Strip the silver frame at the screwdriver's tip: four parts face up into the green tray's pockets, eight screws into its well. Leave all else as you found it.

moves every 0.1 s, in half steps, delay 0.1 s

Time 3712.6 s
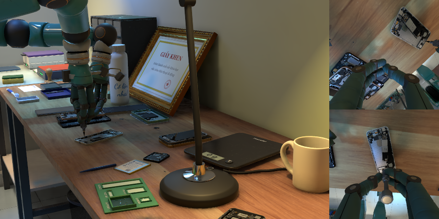C514 R441581548500600500558500418004t500489645i512510646m488511646e444494479 L443584585481595476467471410000t500505645i512497647m488495646e382528618

R500506500
R500504500
R500504500
R500504500
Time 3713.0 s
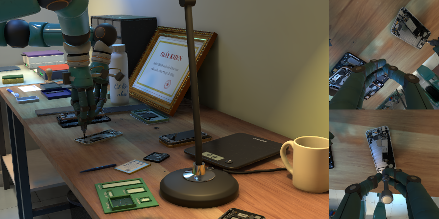C514 R440582548500600500558500418004t500489645i512510646m488511646e445495479 L443584586481595476467471410000t500505645i512497647m488495646e382528618

hold
hold
hold
hold
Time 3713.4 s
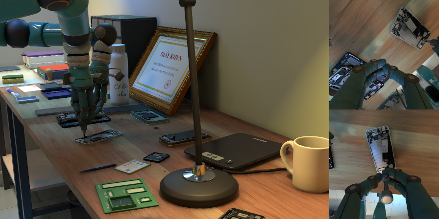C514 R440582548500600500558500418004t500489645i512510646m488511646e445495480 L443584586481595476467471410000t500505645i512497647m488495646e382528618

hold
hold
R500498500
R500494500e498492498
R500494498e498490498
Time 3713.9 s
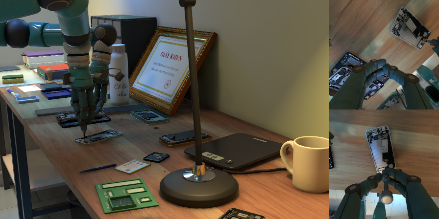C514 R440582548500600499558500418004t500489645i512510646m488511646e444494480 L443584586481595476467471410000t500505645i512497647m488495646e382528618

hold
R500500500
R500504500
R500504500
